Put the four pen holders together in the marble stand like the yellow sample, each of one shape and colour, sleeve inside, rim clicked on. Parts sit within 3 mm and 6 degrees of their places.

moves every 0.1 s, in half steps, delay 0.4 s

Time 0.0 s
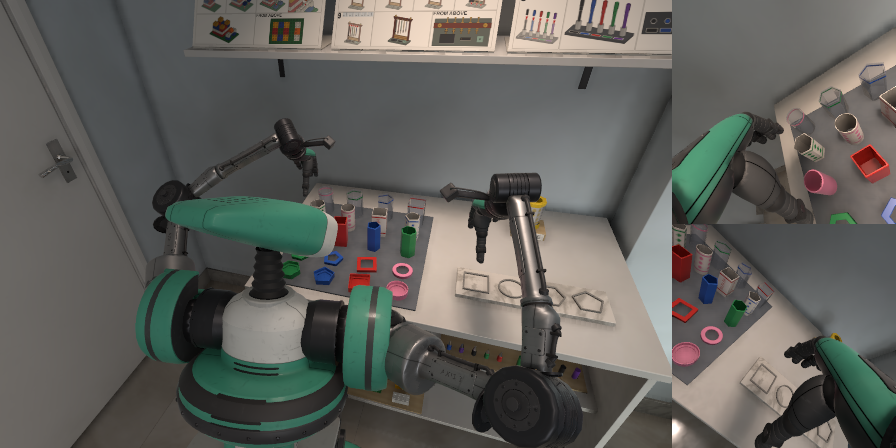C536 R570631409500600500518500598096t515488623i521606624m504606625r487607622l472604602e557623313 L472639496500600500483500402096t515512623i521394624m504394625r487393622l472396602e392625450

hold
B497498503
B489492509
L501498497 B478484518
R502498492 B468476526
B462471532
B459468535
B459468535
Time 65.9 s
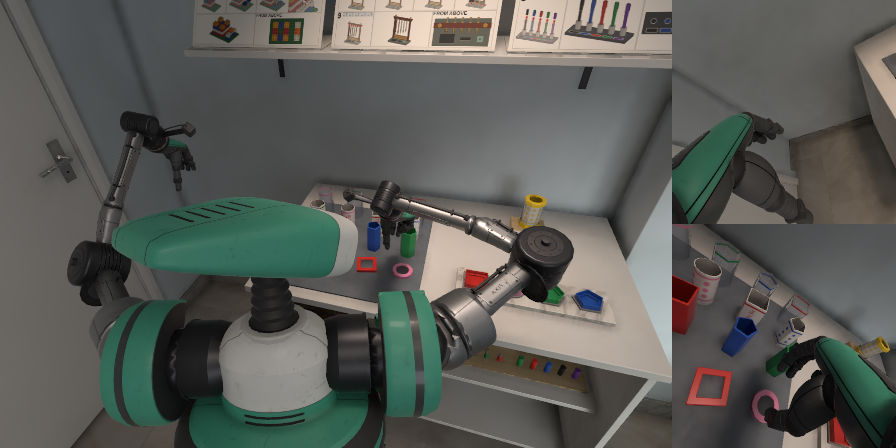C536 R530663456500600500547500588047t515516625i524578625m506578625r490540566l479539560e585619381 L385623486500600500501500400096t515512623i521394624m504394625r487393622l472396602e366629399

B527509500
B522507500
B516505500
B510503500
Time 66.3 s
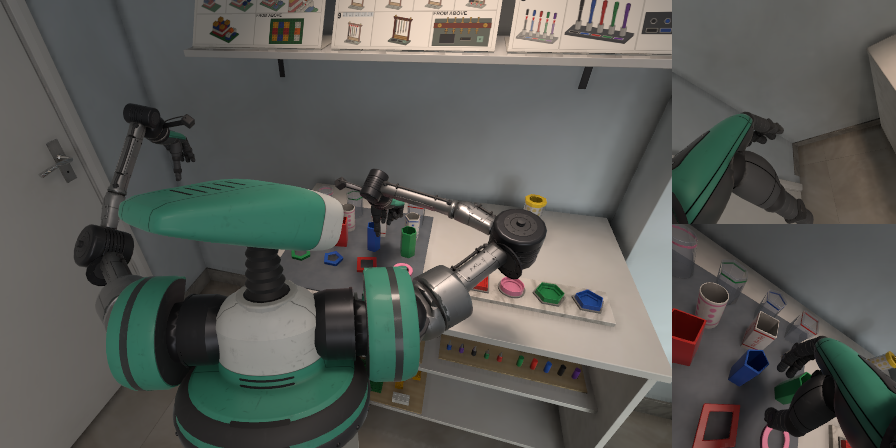C536 R525663471500600500547500588047t515516625i524578625m506578625r490540566l479539560e580619396 L380623500500600500501500400096t515512623i521394624m504394625r487393622l472396602e361629413

hold
hold
hold
hold
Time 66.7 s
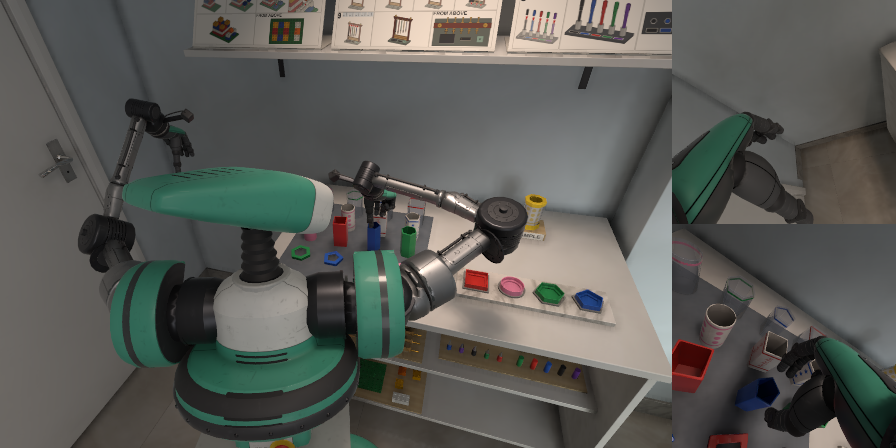C536 R521663481500600500547501588047t515516625i524578625m506578625r490540566l479539560e577619406 L376624510500600500501500400096t515512623i521394624m504394625r487393622l472396602e357629423

hold
R497514502500502500500
R494528502
R494536499
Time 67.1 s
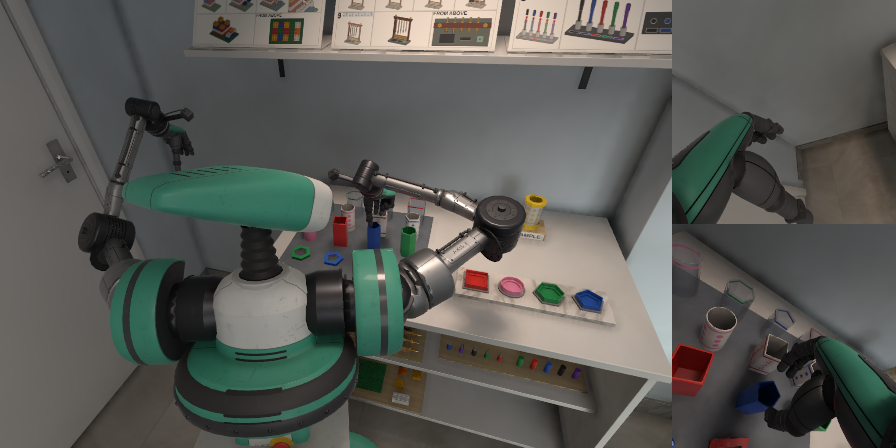C536 R521662481500600500547500588047t515516625i524578625m506578625r490540566l479539560e577619406 L376623510500600500501500400096t515512623i521394624m504394625r487393622l472396602e357629424

R497538500
R500536500
R500530500
R500518497
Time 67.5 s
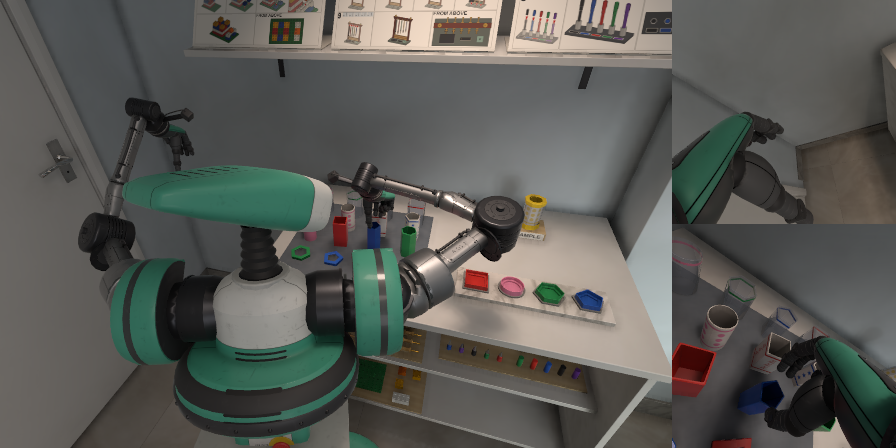C536 R520665482500600500547500588047t515516625i524578625m506578625r490540566l479539560e576619407 L376623511500600500501500400096t515512623i521394624m504394625r487393622l472396602e357629424

hold
hold
R500498500t500503500i500498500m500497500
Rt500505500i500495500m500495500
